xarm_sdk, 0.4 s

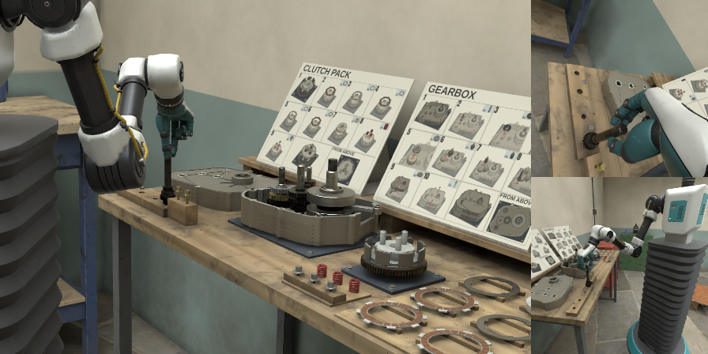R 497 -288 148, 0 -1 -100, 100 -3 0, 17, tips 15 31 124, 23 62 126, 6 63 125, -10 40 66, -22 39 60. Base. Camera -1330 -588 534, 97 4 -23, 5 -100 3
arm.set_servo_cartesian([496.8, -288.5, 147.9, -179.9, 0.4, 88.4])
arm.set_gripper_position(149)
arm.move_thumb(15.0, 30.6, 124.3)
arm.move_index(23.4, 62.2, 125.7)
arm.move_middle(6.4, 62.8, 125.3)
arm.move_ring(-10.0, 40.1, 65.9)
arm.move_little(-21.6, 39.2, 59.7)
base.move(0.0, 0.0, 0.0)

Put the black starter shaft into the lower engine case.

arm.set_gripper_position(78)
arm.move_thumb(14.9, 31.3, 124.5)
arm.move_index(23.6, 56.3, 125.4)
arm.move_middle(6.4, 54.3, 125.4)
arm.move_ring(-10.0, 40.1, 66.0)
arm.move_little(-21.4, 39.2, 59.8)
base.move(0.1, 0.2, 0.0)
